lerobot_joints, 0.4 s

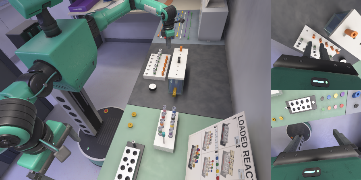R joints 10 96 18 119 -70 112 -147, 381 -479 321, 0 0 -100, 0 -100 0, 110. L joints 95 65 -93 107 -87 91 -113, 548 368 154, 0 0 -100, 41 -91 0, 26. Torso joints 630. Base. Camera 680 -546 748, -30 61 -74, 95 28 -15
{"right_j1.pos": 10.3, "right_j2.pos": 95.5, "right_j3.pos": 18.0, "right_j4.pos": 118.6, "right_j5.pos": -70.5, "right_j6.pos": 111.7, "right_j7.pos": -147.3, "right_grip.pos": 100, "left_j1.pos": 95.4, "left_j2.pos": 64.7, "left_j3.pos": -93.2, "left_j4.pos": 107.2, "left_j5.pos": -87.4, "left_j6.pos": 90.8, "left_j7.pos": -113.4, "left_grip.pos": 23, "t1.pos": 629.8, "forward.pos": 0.0, "left.pos": 0.0, "turn_left.pos": 0.0}

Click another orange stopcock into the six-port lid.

{"right_j1.pos": 10.3, "right_j2.pos": 95.6, "right_j3.pos": 18.1, "right_j4.pos": 118.5, "right_j5.pos": -70.4, "right_j6.pos": 111.7, "right_j7.pos": -147.3, "right_grip.pos": 100, "left_j1.pos": 92.5, "left_j2.pos": 66.1, "left_j3.pos": -94.8, "left_j4.pos": 108.6, "left_j5.pos": -89.9, "left_j6.pos": 87.1, "left_j7.pos": -137.0, "left_grip.pos": 23, "t1.pos": 629.3, "forward.pos": 0.0, "left.pos": 0.0, "turn_left.pos": 0.0}
